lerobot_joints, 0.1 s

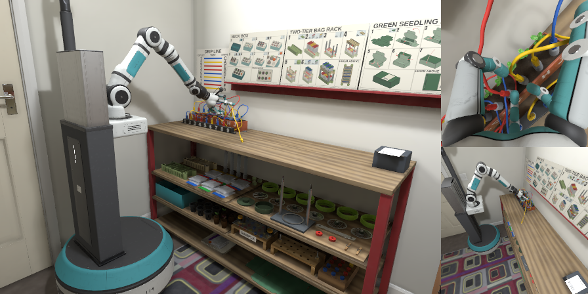R joints 1 29 107 -132 18 -37, 779 -66 918, 80 -26 -54, -52 16 -84, 44, tips 0 -29 132, 113 -37 129, 18 26 133, -17 24 133, -112 -37 129. Torso joints 563. Base. Camera -622 -1312 1173, 71 65 -27, 68 -74 2
{"j1.pos": 1.5, "j2.pos": 29.2, "j3.pos": 106.9, "j4.pos": -131.7, "j5.pos": 17.9, "j6.pos": -37.4, "grip.pos": 28, "thumb_x.pos": 0.0, "thumb_y.pos": -28.8, "thumb_z.pos": 132.3, "index_x.pos": 112.7, "index_y.pos": -36.7, "index_z.pos": 129.1, "middle_x.pos": 17.9, "middle_y.pos": 26.1, "middle_z.pos": 132.7, "ring_x.pos": -17.2, "ring_y.pos": 24.1, "ring_z.pos": 132.7, "little_x.pos": -112.4, "little_y.pos": -37.0, "little_z.pos": 129.1, "t1.pos": 562.9, "forward.pos": 0.0, "left.pos": 0.0, "turn_left.pos": 0.0}

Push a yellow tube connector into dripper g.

{"j1.pos": 1.4, "j2.pos": 23.6, "j3.pos": 113.7, "j4.pos": -133.9, "j5.pos": 18.8, "j6.pos": -35.0, "grip.pos": 27, "thumb_x.pos": 0.0, "thumb_y.pos": -28.7, "thumb_z.pos": 132.2, "index_x.pos": 112.6, "index_y.pos": -36.7, "index_z.pos": 129.2, "middle_x.pos": 17.2, "middle_y.pos": 23.5, "middle_z.pos": 132.3, "ring_x.pos": -16.4, "ring_y.pos": 24.1, "ring_z.pos": 132.7, "little_x.pos": -112.5, "little_y.pos": -36.9, "little_z.pos": 129.1, "t1.pos": 562.9, "forward.pos": 0.0, "left.pos": 0.0, "turn_left.pos": 0.0}
